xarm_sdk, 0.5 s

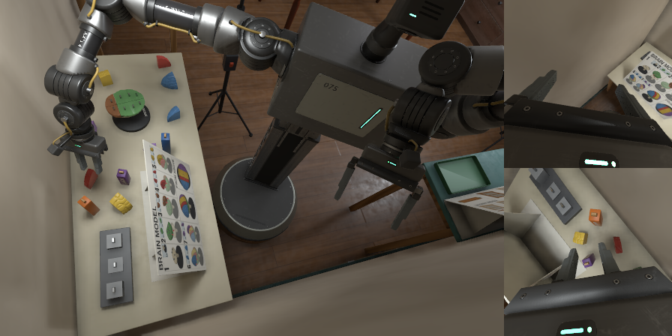R 403 -632 1026, 37 14 -92, 4 -99 -14, 39. L 413 59 1430, 71 0 -71, -31 -90 -32, 110. Base. Camera 661 -237 1955, -43 8 -90, -27 94 21
right.set_servo_cartesian([402.6, -631.7, 1025.8, -171.4, -22.0, -1.2])
right.set_gripper_position(300)
left.set_servo_cartesian([412.7, 58.9, 1430.3, -155.9, -39.4, -35.1])
left.set_gripper_position(850)
base.move(0.0, 0.0, 0.0)

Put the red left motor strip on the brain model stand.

right.set_servo_cartesian([384.7, -692.8, 918.0, -178.9, -18.5, -0.8])
right.set_gripper_position(323)
left.set_servo_cartesian([412.9, 59.2, 1430.2, -155.9, -39.4, -35.1])
base.move(0.1, 0.0, 0.0)
